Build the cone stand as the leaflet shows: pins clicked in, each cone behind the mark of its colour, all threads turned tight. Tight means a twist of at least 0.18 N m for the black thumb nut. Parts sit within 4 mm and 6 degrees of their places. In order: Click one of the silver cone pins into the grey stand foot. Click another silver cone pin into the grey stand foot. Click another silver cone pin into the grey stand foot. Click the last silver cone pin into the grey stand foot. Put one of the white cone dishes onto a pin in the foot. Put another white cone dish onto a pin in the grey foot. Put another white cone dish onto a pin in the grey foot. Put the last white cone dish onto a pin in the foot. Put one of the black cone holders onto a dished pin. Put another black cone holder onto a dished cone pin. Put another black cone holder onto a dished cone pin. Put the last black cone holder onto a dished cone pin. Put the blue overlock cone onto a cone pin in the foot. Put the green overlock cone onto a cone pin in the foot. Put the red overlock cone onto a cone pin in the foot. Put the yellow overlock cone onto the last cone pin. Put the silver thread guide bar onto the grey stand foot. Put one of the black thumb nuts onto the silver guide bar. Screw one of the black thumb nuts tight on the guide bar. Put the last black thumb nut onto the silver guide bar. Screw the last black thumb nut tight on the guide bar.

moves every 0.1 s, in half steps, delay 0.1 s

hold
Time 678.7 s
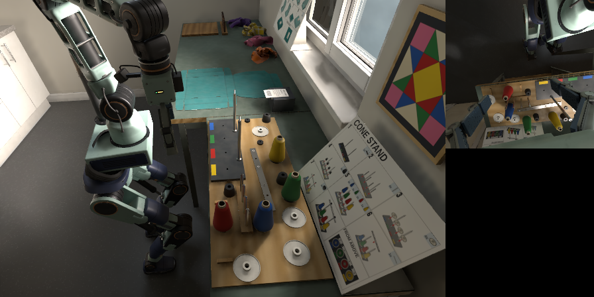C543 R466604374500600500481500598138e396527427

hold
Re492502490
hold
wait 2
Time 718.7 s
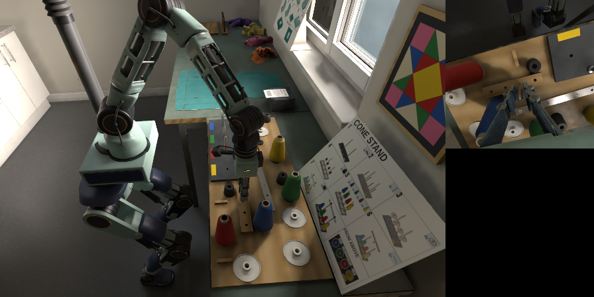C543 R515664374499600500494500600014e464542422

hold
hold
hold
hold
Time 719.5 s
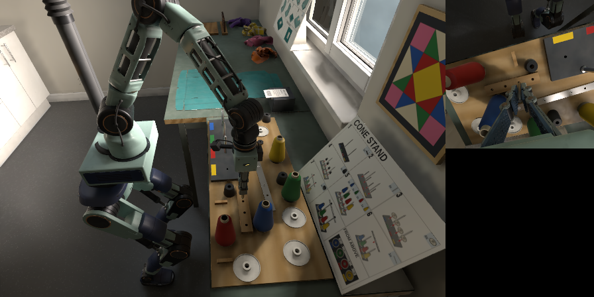C543 R514658376499600500494500600010e461539423

R472448581
R469464586502500501500
R470494585
R471520583
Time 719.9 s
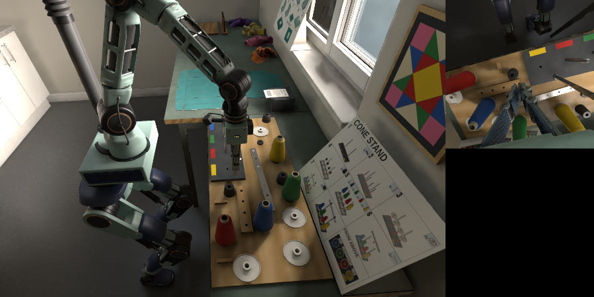C543 R508649393500600500494500600010e444531426

R476534572
R480536556
R486530538
R490522529
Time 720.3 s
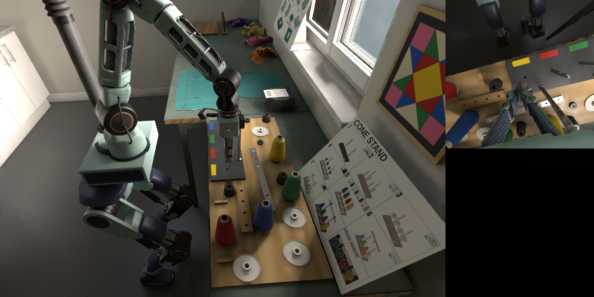C543 R503656408499600500494500600010e439530429

R493514519e502502513
R497508510
hold
R500500500
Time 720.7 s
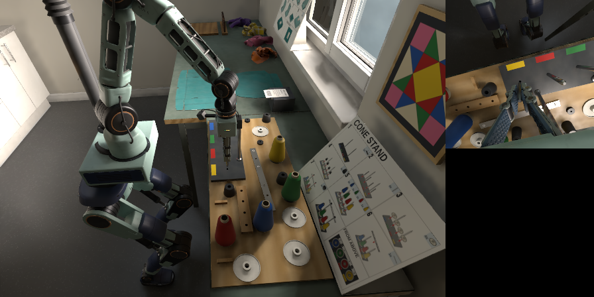C543 R502659411499600500494500600010e440531431

hold
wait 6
R500510500
R500518500
R500516500
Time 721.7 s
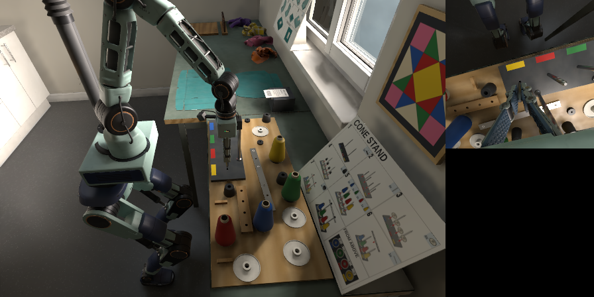C543 R502660411499600500494500600010e440531431

R500512500498500499500
R500510500
R499508502
hold
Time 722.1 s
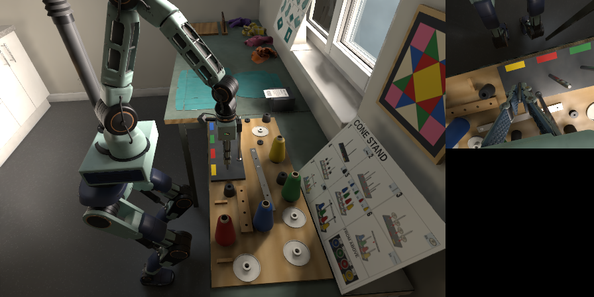C543 R502663412499600499494501600010e442532433

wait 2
R500508500
R500516500
R500516500
R500516500
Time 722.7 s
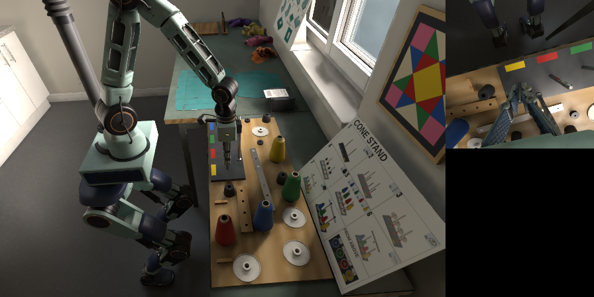C543 R502664412500600499494500600010e444532433

hold
hold
R500508500
R500502500
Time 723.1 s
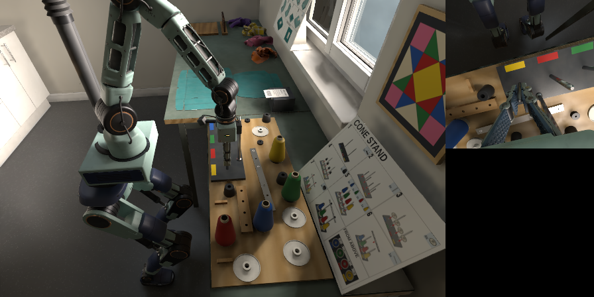C543 R502664412500600500494500600010e444532433

R500500500
R500498500
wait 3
R500498500500500500514
hold
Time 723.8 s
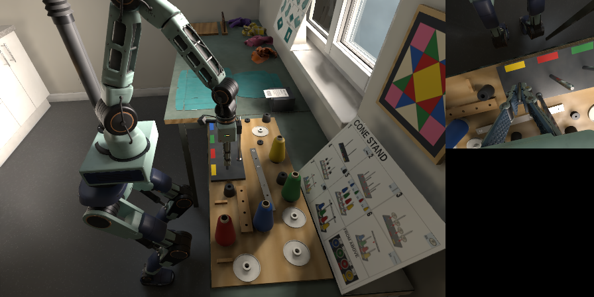C543 R502664412499600499494500600010e444532433

hold
hold
hold
hold
R500478500
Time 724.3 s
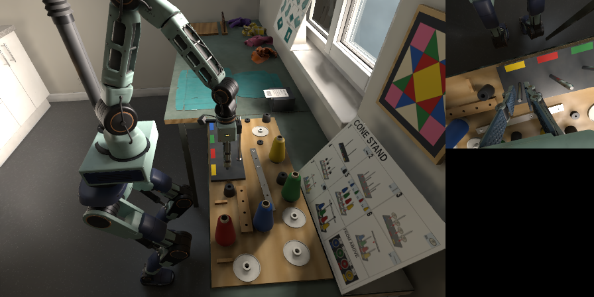C543 R502664412499600499494500600024e443532433

R500452500
R501428498
R506412494502500501516
R518414478
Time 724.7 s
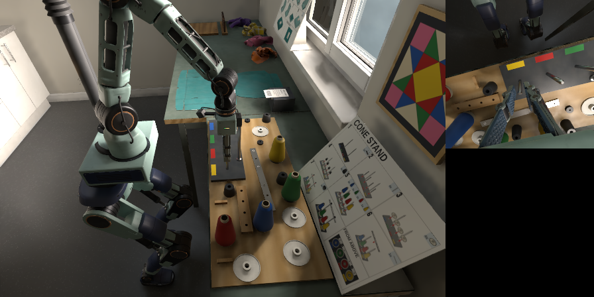C543 R502655411500600499494501600024e436529429

R531428456499500502500
R546458435
R553486420
R550504409e580528518
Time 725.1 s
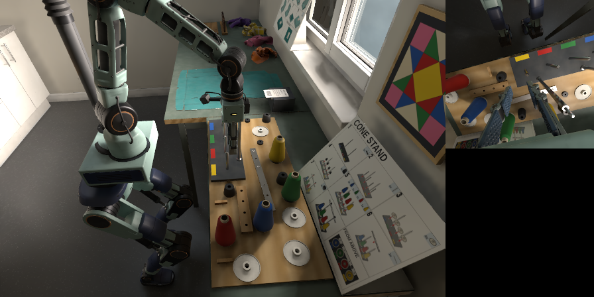C543 R508639403499600500494500600040e434528426

R539514404e576528506
R523520404e566526488
R510526401e556524477
R503528399e551524470
